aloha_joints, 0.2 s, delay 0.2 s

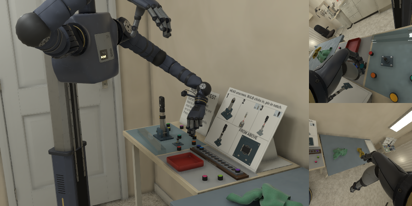R joints 115 67 -72 118 -91 98 -130, 449 -285 604, 0 0 -100, 100 0 0, 96, tips 15 -12 123, 21 106 124, 4 106 125, -13 107 122, -28 104 102. L joints 21 60 -50 84 105 -63 -98, 387 324 74, 0 -3 -100, 11 99 -3, 11, tips 16 -37 123, 24 -64 125, 5 -61 124, -10 -42 56, -22 -42 51. Torso joints 922. Base. Camera 944 -1421 705, -38 89 -25, 92 39 -4
[0.368, 1.043, -0.869, 1.461, 1.833, -1.091, -1.702, 0.11, 0.016, -0.037, 0.123, 0.024, -0.064, 0.125, 0.005, -0.061, 0.124, -0.010, -0.042, 0.056, -0.022, -0.042, 0.051, 2.001, 1.173, -1.261, 2.060, -1.593, 1.708, -2.269, 1.00, 0.015, -0.012, 0.123, 0.021, 0.106, 0.124, 0.004, 0.106, 0.125, -0.013, 0.107, 0.122, -0.028, 0.104, 0.102, 0.922, 0.000, 0.000, 0.000]

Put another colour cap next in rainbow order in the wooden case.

[0.566, 0.808, -0.944, 1.281, 1.737, -1.156, -1.620, 0.00, 0.018, -0.061, 0.112, 0.021, -0.048, 0.119, 0.005, -0.050, 0.119, -0.011, -0.042, 0.056, -0.021, -0.041, 0.051, 2.002, 1.172, -1.260, 2.059, -1.592, 1.709, -2.269, 1.00, 0.015, -0.012, 0.123, 0.021, 0.106, 0.124, 0.004, 0.106, 0.125, -0.013, 0.107, 0.122, -0.028, 0.104, 0.102, 0.921, 0.000, 0.000, 0.000]
